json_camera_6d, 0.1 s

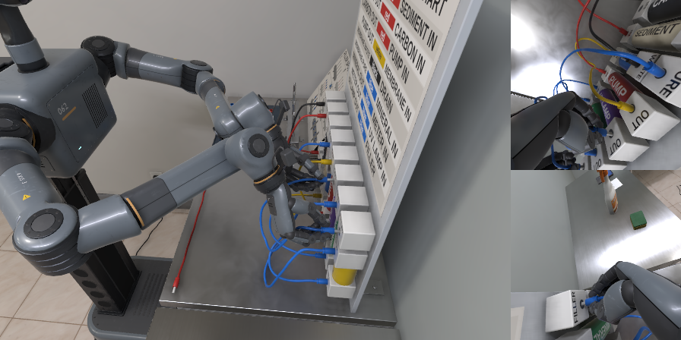R 137 117 634, 89 30 34, -29 95 -7, 1, tips 14 40 123, 25 60 126, 6 55 124, -13 48 119. L 147 18 744, 83 44 -34, 14 -75 -65, 2, tips 14 -39 123, 25 -59 126, 6 -56 125, -13 -50 121. Base. Camera 791, -3 -74 -67
{"right": {"position": [0.137, 0.117, 0.634], "rotation": [0.345, 0.035, -0.938, -0.289, 0.955, -0.071], "gripper": 0.001, "thumb": [0.014, 0.040, 0.123], "index": [0.025, 0.060, 0.126], "middle": [0.006, 0.055, 0.124], "ring": [-0.013, 0.048, 0.119]}, "left": {"position": [0.147, 0.018, 0.744], "rotation": [0.539, -0.491, 0.684, 0.135, -0.752, -0.645], "gripper": 0.002, "thumb": [0.014, -0.039, 0.123], "index": [0.025, -0.059, 0.126], "middle": [0.006, -0.056, 0.125], "ring": [-0.013, -0.050, 0.121]}, "base": [0.000, 0.000, 0.000]}

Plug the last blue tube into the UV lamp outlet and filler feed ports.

{"right": {"position": [0.145, 0.118, 0.636], "rotation": [0.347, 0.036, -0.937, -0.288, 0.955, -0.070], "gripper": 0.000, "thumb": [0.021, 0.068, 0.109], "index": [0.023, 0.038, 0.117], "middle": [0.006, 0.047, 0.120], "ring": [-0.013, 0.047, 0.119]}, "left": {"position": [0.155, 0.018, 0.743], "rotation": [0.538, -0.490, 0.686, 0.135, -0.753, -0.644], "gripper": 0.000, "thumb": [0.021, -0.068, 0.110], "index": [0.023, -0.036, 0.116], "middle": [0.006, -0.046, 0.120], "ring": [-0.013, -0.050, 0.121]}, "base": [0.000, 0.000, 0.000]}
